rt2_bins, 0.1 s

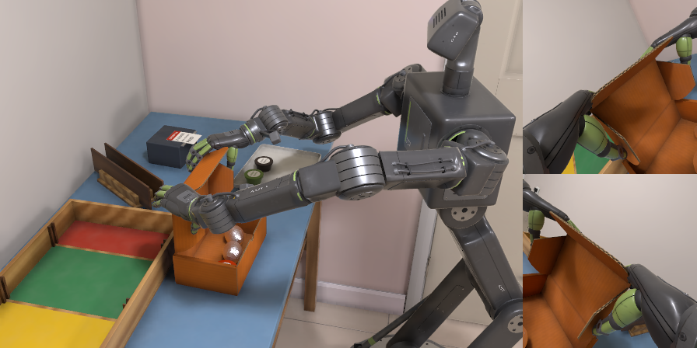R 616 -88 197, 47 25 -85, 85 13 51, 89, tips 14 -7 124, 21 97 125, 4 97 125, -12 98 122, -28 97 106. L 681 94 199, 21 -48 -85, -58 64 -50, 86, tips 15 3 125, 21 -98 125, 4 -97 125, -13 -98 121, -27 -95 107. Base. Camera 581 1248 996, -7 -85 -52, -100 8 -1

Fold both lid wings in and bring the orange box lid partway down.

0 125 130 126 126 123 130 22 128 129 128 128 128 128 128 128 128 128 128 128 128 128 128 126 129 126 128 127 128 38 128 128 128 128 128 128 128 128 128 128 128 128 128 128 128 128 128 128
